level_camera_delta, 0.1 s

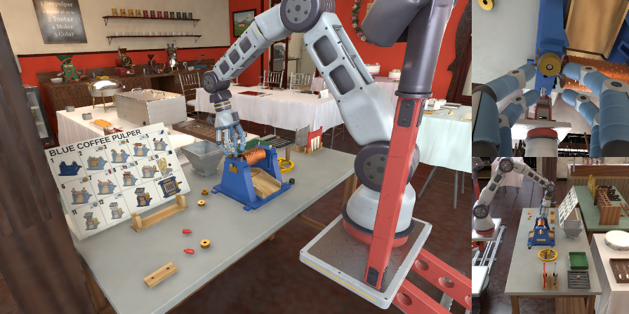R -19 360 945, 21 97 -14, 56 0 83, 32, tips 18 -24 147, 18 24 147, -18 22 146, -18 -22 146. Base. Camera 550, -1 38 92, 100 3 0

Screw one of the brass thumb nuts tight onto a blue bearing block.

R502501508500436500499t500500500i500500500m500502500r500498500 B500500500
